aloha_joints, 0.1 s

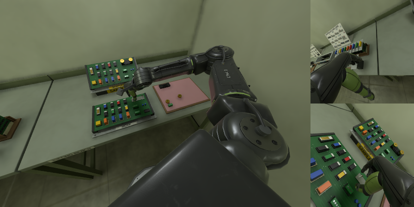R joints 92 53 -102 118 48 -62 71, 497 -180 77, 4 1 -100, 99 12 4, 22, tips 15 21 125, 15 73 125, 7 44 74, -10 40 66, -21 39 60. L joints 66 74 -33 116 71 -98 43, 437 379 263, 0 -1 -100, -98 -20 1, 96, tips 15 12 123, 21 -106 124, 4 -106 125, -13 -107 122, -28 -104 102. Torso joints 374. Base. Head -36 51. Camera 83 -45 526, 51 -38 -77, -59 -80 0
[1.152, 1.288, -0.570, 2.027, 1.239, -1.713, 0.747, 1.00, 0.015, 0.012, 0.123, 0.021, -0.106, 0.124, 0.004, -0.106, 0.125, -0.013, -0.107, 0.122, -0.028, -0.104, 0.102, 1.598, 0.931, -1.784, 2.057, 0.844, -1.079, 1.236, 0.23, 0.015, 0.021, 0.125, 0.015, 0.073, 0.125, 0.007, 0.044, 0.074, -0.010, 0.040, 0.066, -0.021, 0.039, 0.060, 0.374, 0.000, 0.000, 0.000, -0.637, 0.884]

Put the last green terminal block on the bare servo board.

[1.130, 1.288, -0.558, 2.027, 1.233, -1.706, 0.744, 1.00, 0.015, 0.012, 0.123, 0.021, -0.106, 0.124, 0.004, -0.106, 0.125, -0.013, -0.107, 0.122, -0.028, -0.104, 0.102, 1.654, 1.141, -1.858, 2.098, 1.029, -0.832, 0.793, 0.24, 0.015, 0.020, 0.125, 0.015, 0.073, 0.125, 0.007, 0.043, 0.074, -0.010, 0.041, 0.066, -0.021, 0.039, 0.059, 0.377, 0.000, 0.000, 0.000, -0.636, 0.884]
